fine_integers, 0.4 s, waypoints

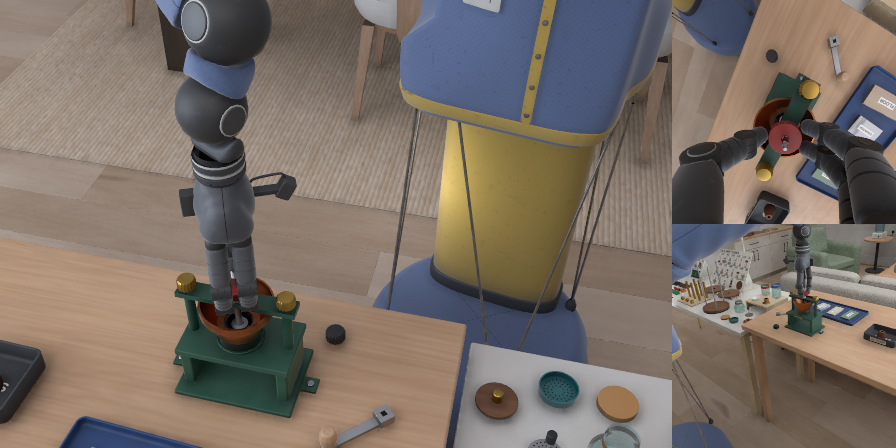R 738 -189 188, -1 0 -100, 84 55 0, 41, tips 0 -33 177, 15 31 178, -15 31 178. Camera 1332 227 925, -68 -31 -67, -41 91 0
73775,-18876,18800,-14881,-27604,32,4129,0,-3268,17657,1517,3097,17821,-1517,3125,17781

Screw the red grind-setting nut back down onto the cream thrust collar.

73898,-19089,18779,-3064,-31229,-10,4310,0,-3379,17657,1517,3154,17818,-1517,3151,17775
